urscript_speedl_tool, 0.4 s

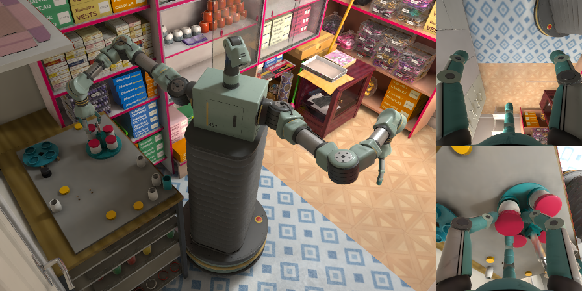R -597 1148 1271, 0 100 0, 92 0 -38, 43, tips 0 -29 145, 25 16 145, -26 14 145. L 632 1026 936, 0 100 0, -94 0 35, 142, tips 0 82 147, 71 -41 147, -71 -41 147. Base. Camera 1270, 2 70 71, 100 -3 0

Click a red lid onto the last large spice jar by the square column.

speedl(in_tool([0.000, 0.001, 0.017, 0.00, 0.00, 0.00]), a=5) # right
rq_move(205) # right
set_thumb([0.000, 0.000, 0.000]) # right
set_index([0.000, 0.000, 0.000]) # right
set_middle([0.000, 0.000, 0.000]) # right
speedl(in_tool([0.000, 0.000, 0.000, 0.00, 0.00, 0.00]), a=5) # left
rq_move(0) # left
set_thumb([0.000, 0.000, 0.000]) # left
set_index([0.000, 0.000, 0.000]) # left
set_middle([0.000, 0.000, 0.000]) # left
set_base([0.000, 0.000, 0.000])
